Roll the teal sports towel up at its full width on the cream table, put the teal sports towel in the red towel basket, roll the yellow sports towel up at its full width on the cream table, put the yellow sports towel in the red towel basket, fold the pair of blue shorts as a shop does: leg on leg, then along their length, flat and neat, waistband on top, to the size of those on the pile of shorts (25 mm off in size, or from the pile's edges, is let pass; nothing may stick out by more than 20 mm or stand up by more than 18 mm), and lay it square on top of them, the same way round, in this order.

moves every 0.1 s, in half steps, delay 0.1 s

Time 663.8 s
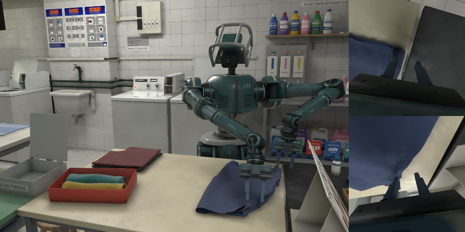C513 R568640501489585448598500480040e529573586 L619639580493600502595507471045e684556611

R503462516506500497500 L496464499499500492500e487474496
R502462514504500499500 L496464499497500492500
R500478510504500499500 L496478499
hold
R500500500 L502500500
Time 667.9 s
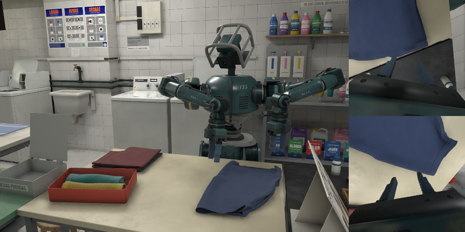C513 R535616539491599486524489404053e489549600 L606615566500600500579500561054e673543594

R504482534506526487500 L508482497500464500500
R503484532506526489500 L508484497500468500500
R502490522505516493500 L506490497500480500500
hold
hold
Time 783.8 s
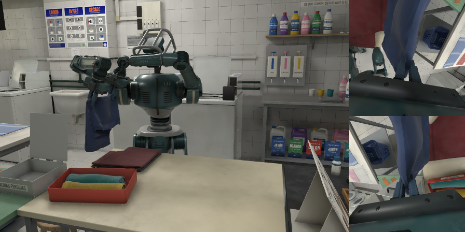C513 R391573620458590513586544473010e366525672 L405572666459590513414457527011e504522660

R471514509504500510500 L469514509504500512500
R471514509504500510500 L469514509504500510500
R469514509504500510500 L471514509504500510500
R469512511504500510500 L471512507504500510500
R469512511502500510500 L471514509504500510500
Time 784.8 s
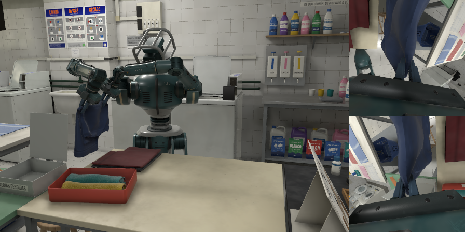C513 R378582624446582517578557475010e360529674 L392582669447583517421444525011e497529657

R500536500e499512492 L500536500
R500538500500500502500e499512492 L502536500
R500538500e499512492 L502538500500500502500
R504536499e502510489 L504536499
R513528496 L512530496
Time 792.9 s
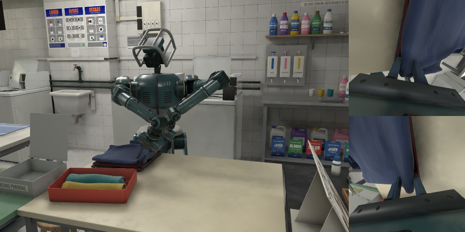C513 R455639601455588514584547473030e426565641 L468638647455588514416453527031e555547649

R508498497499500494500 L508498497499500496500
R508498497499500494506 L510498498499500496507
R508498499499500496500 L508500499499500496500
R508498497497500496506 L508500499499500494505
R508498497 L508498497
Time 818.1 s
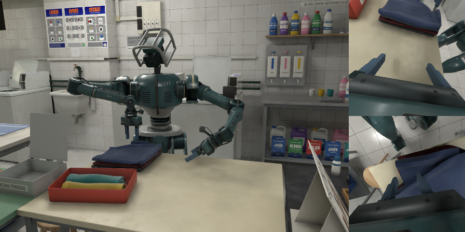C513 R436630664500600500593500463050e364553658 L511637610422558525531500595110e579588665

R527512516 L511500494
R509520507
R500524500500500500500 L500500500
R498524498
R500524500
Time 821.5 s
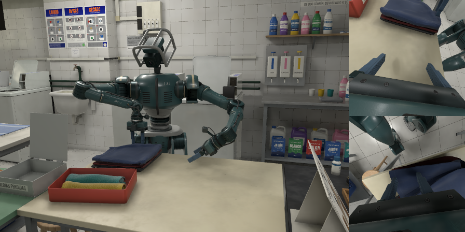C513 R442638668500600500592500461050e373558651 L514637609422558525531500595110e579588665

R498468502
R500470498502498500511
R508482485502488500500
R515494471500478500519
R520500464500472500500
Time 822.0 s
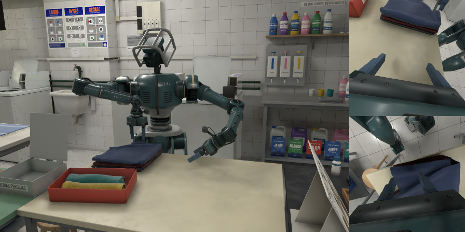C513 R443631666500600500594500467065e371553652 L514637609422558525531500595110e579588665

R520500464500470500512
R520500464500470500500
R518500465500472500513
R518500463500472500500e515496491
R516500465500474500500e519494493
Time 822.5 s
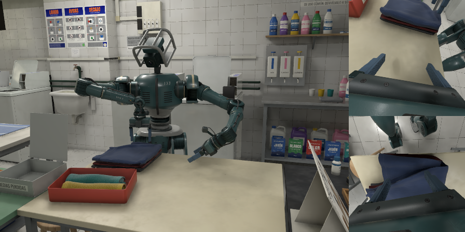C513 R449631656499600501600501495092e377554649 L514637609422558525531500595110e579588665

R513508478500482500500
R505518493
R500522500
R500522500
R500522500
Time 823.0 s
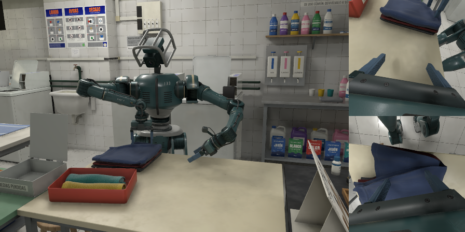C513 R450635653499600501600501503092e379555648 L514637609422558525531500595110e579588665

R500520500
R500512500
R500504500
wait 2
R500502500
R500506500
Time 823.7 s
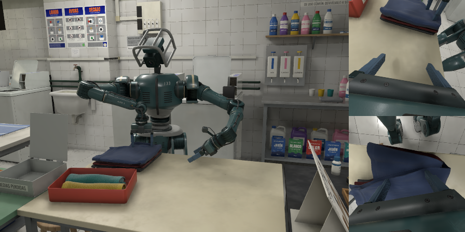C513 R450638653499600501600501503092e379557647 L514637609422558525531500595110e579589665

R500510500498500500500
R500510500
R500510500
R498510498
R498512498500502498500
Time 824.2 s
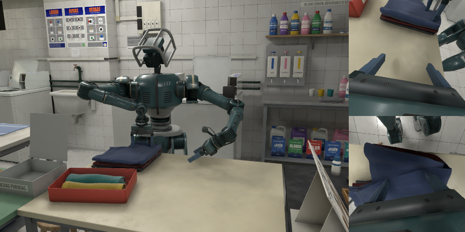C513 R450640653499600500600501503092e380558647 L514637609422558525531500595110e579588665

R498514498
R498516500500500500500
R500500500
hold
hold
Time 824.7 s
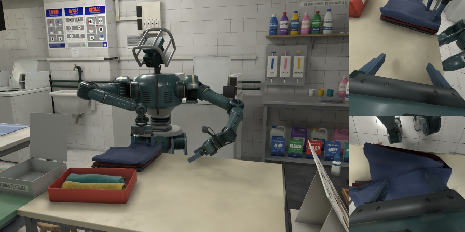C513 R450640653500600499600500502092e379558647 L514637609422558525531500595110e579589665

hold
hold
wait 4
R498500498
R498488498
R500476500
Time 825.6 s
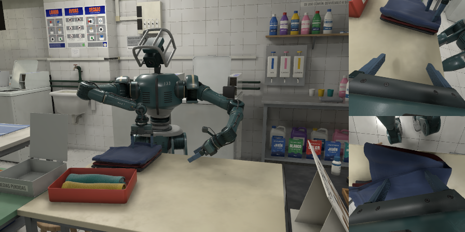C513 R450639653500600500600500502092e379558647 L514637609422558525531500595110e579589665

R500466500
R500464500
R500464500502500500500
R502464500
R500464500
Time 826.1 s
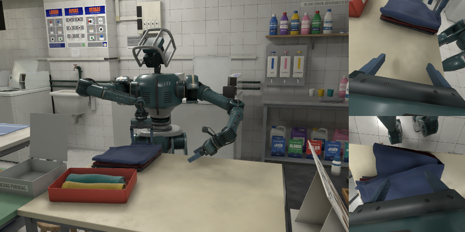C513 R450631653500600500600500502092e378554649 L514637609422558525531500595110e579589665

R500466500
R500478500
hold
hold
hold
hold
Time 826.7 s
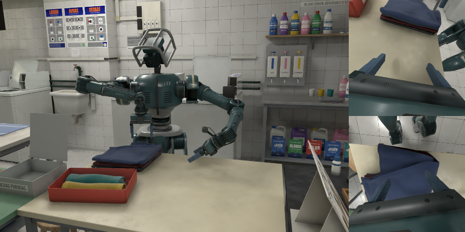C513 R450625653500600500600500502092e377551650 L514637609422558525531500595110e579589665

hold
R500502500
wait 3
R502502486500516500497
R504502473500530500494e506494499
R504504465500538500500
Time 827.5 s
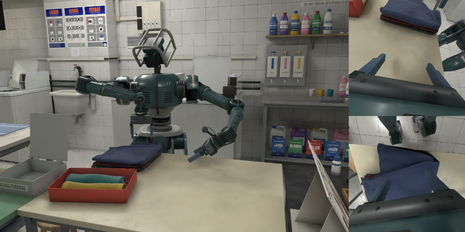C513 R450625652500600500600500498089e377551650 L514637609422558525531500595110e579589665

R504502465500538500497
R505504467500538500500
R505504467500536500497
R504502465500536500500
R504502465500538500497
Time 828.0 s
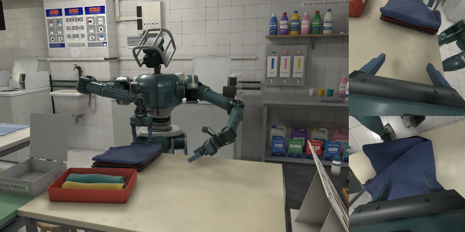C513 R452627642500600500593500462080e379552649 L514637609422558525531500595110e579589665

R505502467500538500500
R505504467500538500497
R503504467500536500500e508496497
R502504465500536500497
R504502465498538500500
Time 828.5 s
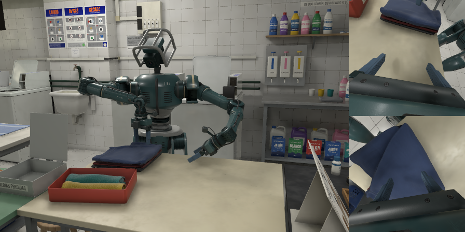C513 R453627634500600501577500436074e380552648 L514637609422558525531500595110e579589665

R505502467500538500497
R505502467500536500500
R504502465500536500497
R504502465498538500500
R505504467498538500497
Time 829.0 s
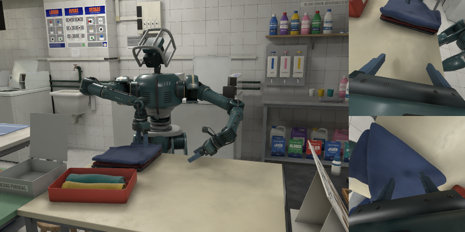C513 R454628625500600501551500414065e383553646 L514637609422558525531500595110e579589665

R505504467500538500500e513496496
R504504465500536500497
R504502465500536500500
R505502467500536500497
R505502467500538500500
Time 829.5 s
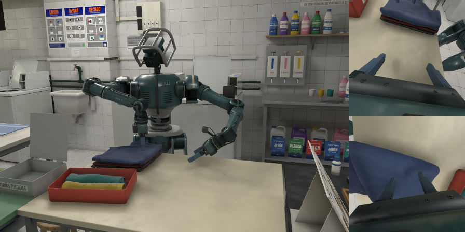C513 R455629616500600500520500402059e388553645 L514637609422558525531500595110e579588665

R505504467500538500497
R504504465500538500500
R504502465498536500497
R505502467498536500500
R503504469500534500500e521500494
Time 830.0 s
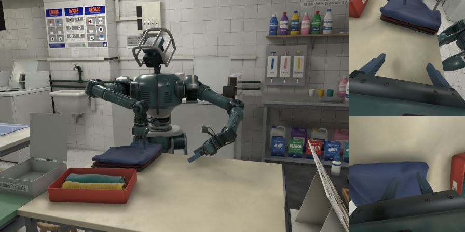C513 R457629606500600500483500402050e393556643 L514637609422558525531500595110e579588665

R503512479500522500500
R501518492
R500524500
R498524500500500500500
R500524500
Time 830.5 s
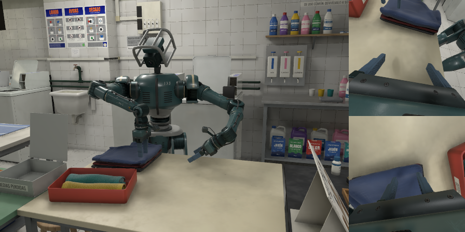C513 R457633603500600500470500405050e395557642 L514637609422558525531500595110e579588665

R500524500
hold
hold
R500500500
hold
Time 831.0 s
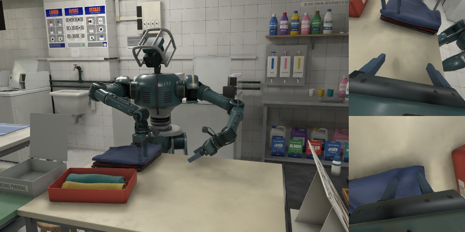C513 R457637603500600500470500405050e396559642 L514637609422558525531500595110e579588665

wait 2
R500504500
R500508500
R500512500
R500512498
R500512498
R498514500
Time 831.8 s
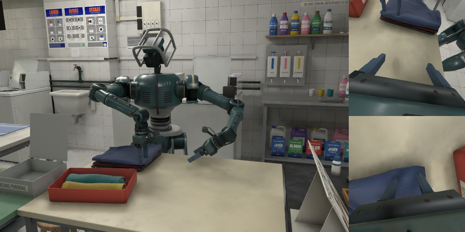C513 R458639603500600500470500405050e396560641 L514637609422558525531500595110e579588665

R498516500
R496516501
R496518501
R496522503502500502497
R500500500500500500509
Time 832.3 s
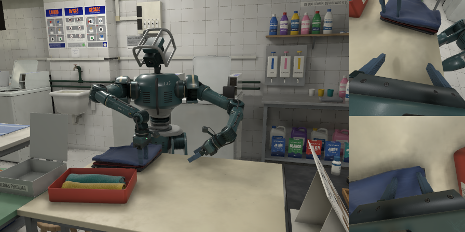C513 R458640603501600499470499405051e396561641 L514637609422558525531500595110e579588665

R498500500
hold
R498504500
R498504500500500502500
hold
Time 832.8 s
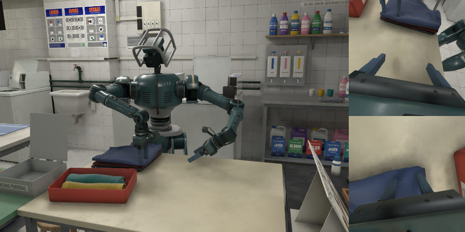C513 R458640603501600499470499405050e396561641 L514637609422558525531500595110e579588665

R498504500
hold
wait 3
R496504501502500502500
hold
hold
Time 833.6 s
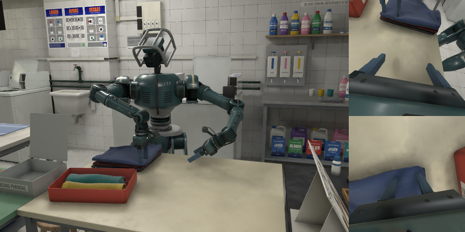C513 R458640603500600500470500405050e396561641 L514637609422558525531500595110e579588665

R498502502
R496486503
R496470501
R498458500
R500456502
R500456500
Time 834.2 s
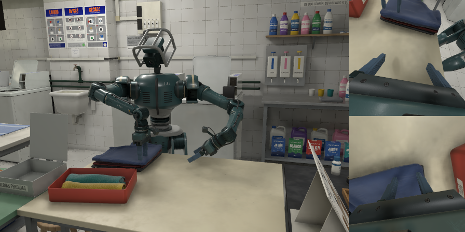C513 R457635603500600500470500405050e395559642 L514637609422558525531500595110e579588665

R500458500502500500500
R500458500e501474504
R500460500
R500474502
hold
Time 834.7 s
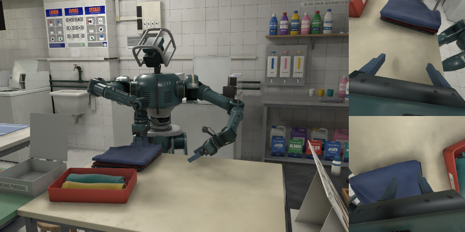C513 R457624603500600500470500405050e394553643 L514637609422558525531500595110e579588665

hold
R500500500
R498498500500502502506 L500498500
R485484505 L504484501499500496500
R471468509500500500512 L506468501497500492500
R463458510 L509460503496500490500
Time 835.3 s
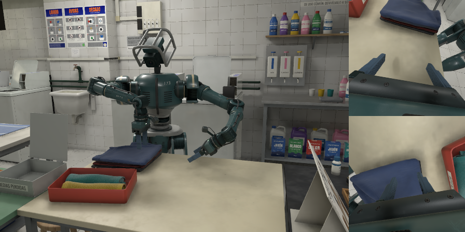C513 R456622603499600501469500405056e393552643 L514636609423558525531500595110e579588665

R463458510500500498506 L509460503496500490500
R463460510 L511462502499500492500
R463458510500500500506 L508460501499500492500
R463458510e473476519 L509460503498500490500
R463458510500500500506e471476521 L509460503496500490500
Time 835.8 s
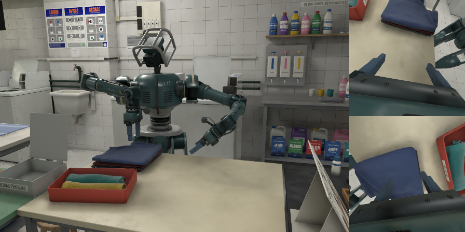C513 R446611606500600500469500405074e383547648 L516626609428565523531500595110e583582667

R463460510e471480521 L509462503497500492500
R463460510502500500506 L508462501497500492500
R463460510 L508460501498500490500
R463460510500500500506 L509460503498500490500e504470499
R463460510 L509460503496500490500
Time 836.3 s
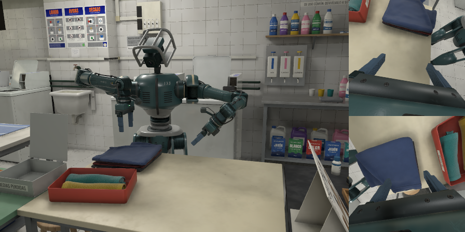C513 R436600608500600501469501405086e375542654 L519615610433572521530500595110e585576668

R463458510500500500506 L509460503497500492500
R463458510 L509460503497500492500
R463460510500500500506 L509462503498500490500
R463460510 L508460501498500490500
R463460510500500500506e480484524 L508460501499500492500
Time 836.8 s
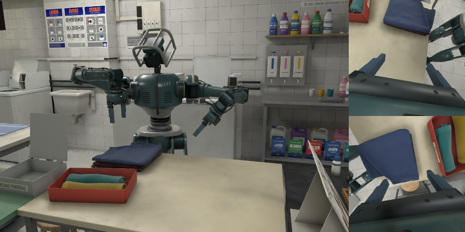C513 R427589611500600500469500405104e368539660 L521605611440577519530500595110e586570668

R463460510 L508460501497500492500
R465462510 L509464503497500492500
R477476506 L506476501497500494500
hold
L500500500
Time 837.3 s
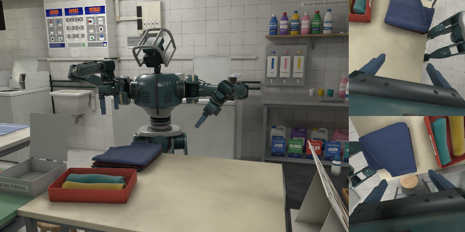C513 R418580613500600500469500405110e363537665 L523596611445582517530500595110e586565668

hold
hold
hold
hold
hold
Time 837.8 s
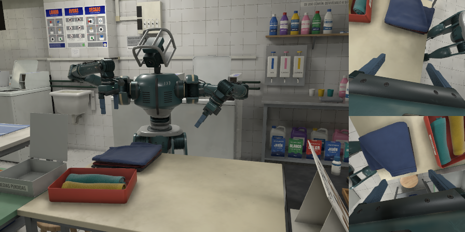C513 R418580613499600500469500405110e363537665 L523596611445582517530500595110e586565668

hold
hold
hold
hold
hold
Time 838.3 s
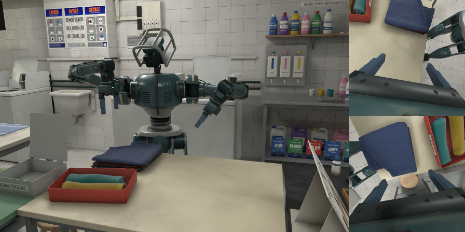C513 R418580613499600500469500405110e363537665 L523596611445582517530500595110e586565668

done
